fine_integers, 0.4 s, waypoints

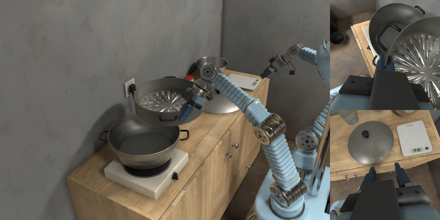R 378 -403 913, 64 0 -77, -1 -100 -1, 56. L 522 310 983, 36 50 -79, 84 -55 3, 8. Camera -56 1297 1735, 47 -71 -53, -85 -53 -5
37765,-40263,91342,-29490,144,-10749,5600,52229,31046,98346,-23917,-13153,-8494,778

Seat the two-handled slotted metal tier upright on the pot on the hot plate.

37762,-40250,91350,-29499,147,-10747,5600,53678,44272,97396,-23791,-13509,-8629,7
